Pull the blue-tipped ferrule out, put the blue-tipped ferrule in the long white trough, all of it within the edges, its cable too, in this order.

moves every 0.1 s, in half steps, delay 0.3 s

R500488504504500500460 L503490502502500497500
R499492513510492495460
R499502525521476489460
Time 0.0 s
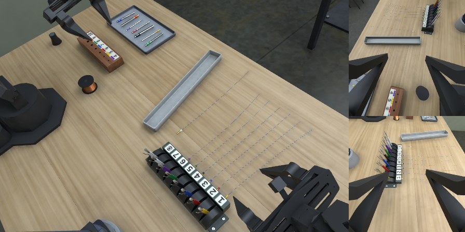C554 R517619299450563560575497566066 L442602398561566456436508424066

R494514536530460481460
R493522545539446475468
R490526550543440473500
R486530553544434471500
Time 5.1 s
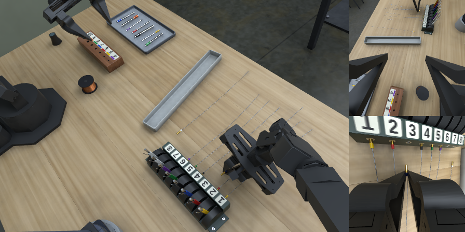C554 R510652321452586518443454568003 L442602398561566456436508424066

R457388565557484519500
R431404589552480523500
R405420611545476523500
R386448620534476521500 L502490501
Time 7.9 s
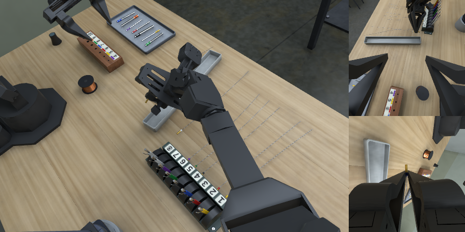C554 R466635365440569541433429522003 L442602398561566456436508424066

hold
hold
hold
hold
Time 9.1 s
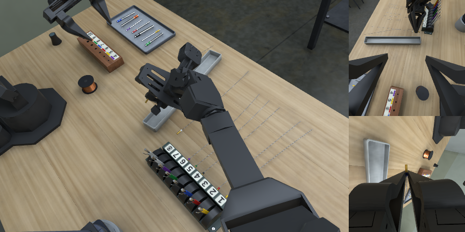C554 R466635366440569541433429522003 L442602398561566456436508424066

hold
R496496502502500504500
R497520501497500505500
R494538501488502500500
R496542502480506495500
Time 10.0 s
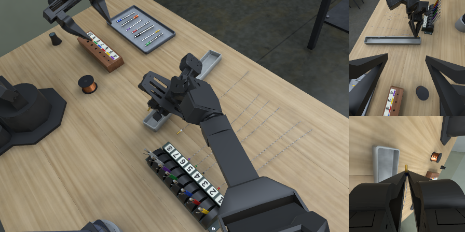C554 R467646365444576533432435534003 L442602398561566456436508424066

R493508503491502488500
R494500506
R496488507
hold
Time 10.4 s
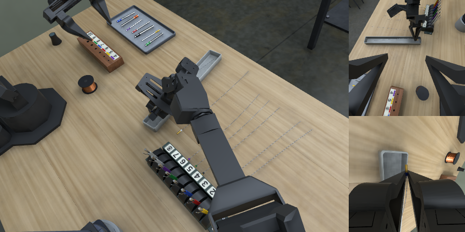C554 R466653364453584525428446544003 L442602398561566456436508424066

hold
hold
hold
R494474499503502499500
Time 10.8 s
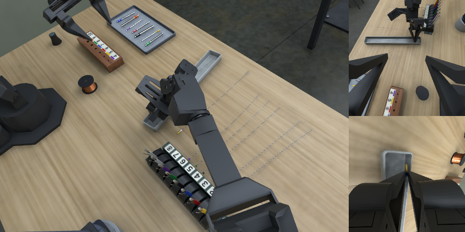C554 R466653365454585525427447544003 L442602398561566456436508424066

R493470496
R492466495503504499500
R488454500
hold
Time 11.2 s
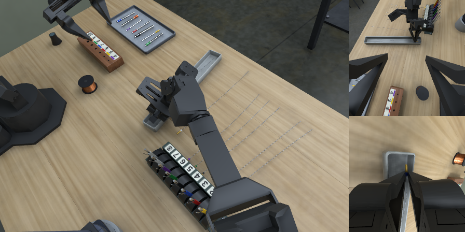C554 R467656364455586524427449545003 L442602398561566456436508424066

hold
hold
R489446507510498504510
R489446507510498504506
hold
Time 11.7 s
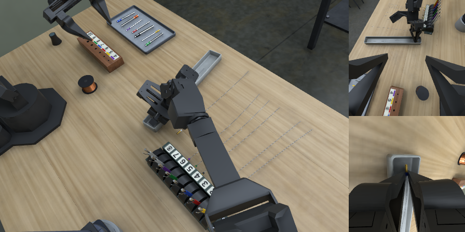C554 R467656363456587524427450547003 L442602398561566456436508424066

R491450506508498503497
hold
R491450506508500503504
R492438509510500504500
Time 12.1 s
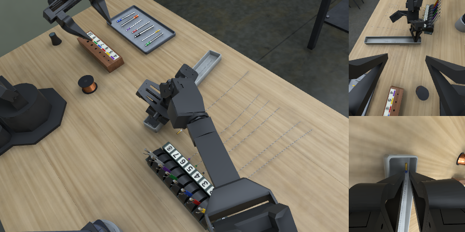C554 R467656363456586524427450546005 L442602398561566456436508424066

R495416511511500505500
R500392512513500506540
R507374511516498508540
R519356512523496512534
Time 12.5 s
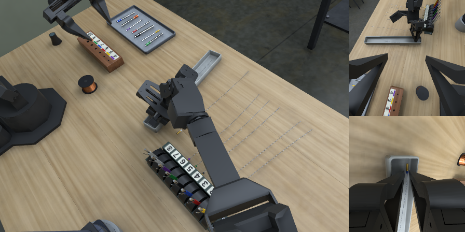C554 R467656363456587522427451547008 L442602398561566456436508424066

R536346511534490521500
R551350508540486527500
R557354510540486530500
R553360509539490529500
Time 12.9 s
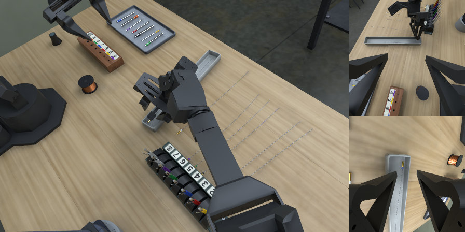C554 R468644363452584526427445540044 L442602398561566456436508424066

R539374510533492523500
R522394507527494517500
hold
R502434501
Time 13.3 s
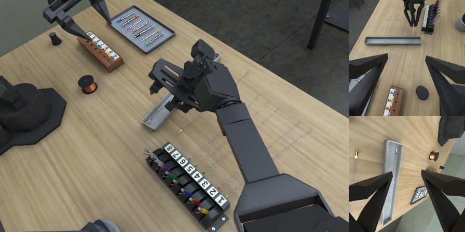C554 R476631363439571534432431525051 L442602398561566456436508424066

hold
hold
hold
hold
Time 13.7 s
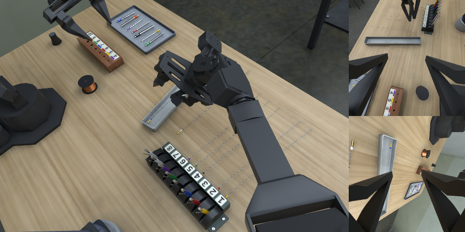C554 R477628363436568536434427521051 L442602398561566456436508424066

hold
hold
hold
hold
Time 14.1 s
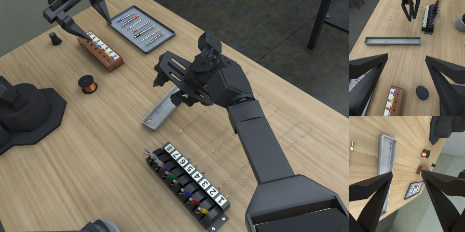C554 R477628363436568536435427521051 L442602398561566456436508424066

hold
hold
hold
hold
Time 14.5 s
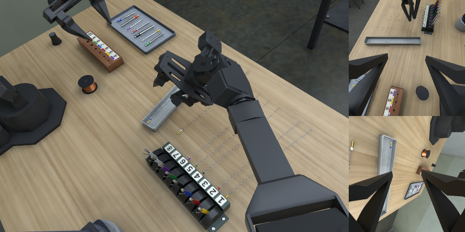C554 R477628363436568536435427521051 L442602398561566456436508424066

hold
hold
hold
hold
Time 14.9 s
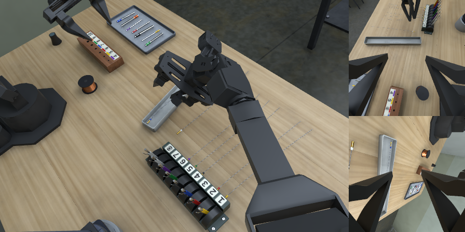C554 R477628363436568536435427521051 L442602398561566456436508424066

hold
hold
hold
hold
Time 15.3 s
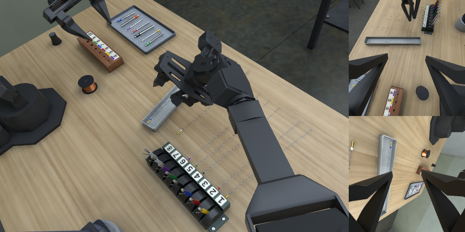C554 R477628363436568536435427521051 L442602398561566456436508424066

hold
hold
hold
hold
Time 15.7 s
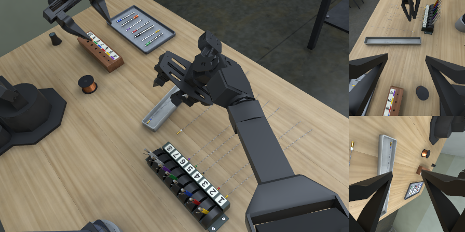C554 R477628363436568536435427521051 L442602398561566456436508424066

done
